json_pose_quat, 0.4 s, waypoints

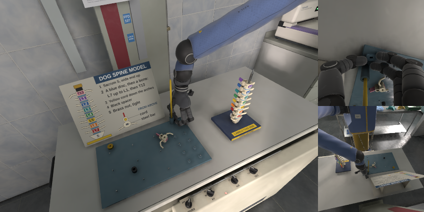R 733 -98 12, -9 15 -98, -99 -16 6, 13, tips 0 -21 158, 15 21 159, -15 8 160. Base. Camera 264 183 616, 69 -27 -67, -44 -89 -9
{"arm": {"position": [0.733, -0.098, 0.012], "rotation": [0.029, -0.756, 0.648, 0.082], "gripper": 0.013, "thumb": [0.000, -0.021, 0.158], "index": [0.015, 0.021, 0.159], "middle": [-0.015, 0.008, 0.160]}, "base": [0.000, 0.000, 0.000]}

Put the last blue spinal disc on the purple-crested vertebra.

{"arm": {"position": [0.733, -0.098, 0.014], "rotation": [0.030, -0.756, 0.648, 0.082], "gripper": 0.000, "thumb": [0.000, -0.016, 0.157], "index": [0.015, 0.016, 0.158], "middle": [-0.015, 0.008, 0.158]}}
